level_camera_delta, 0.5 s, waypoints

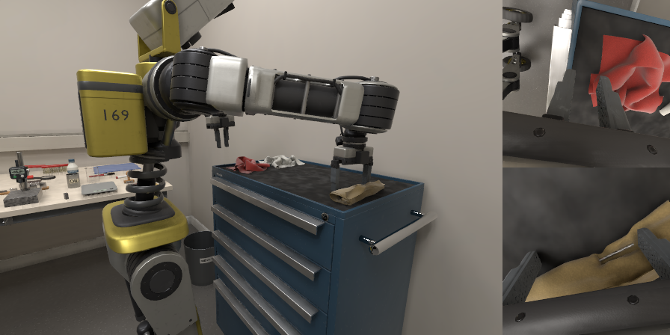R 306 201 708, 0 100 0, 93 0 38, 110. L -121 107 1016, 7 100 6, 82 -9 56, 25. Base. Camera 614, 0 20 98, 100 0 0

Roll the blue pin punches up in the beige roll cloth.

R492500494500500500501 L501500500500500500500 B500500500
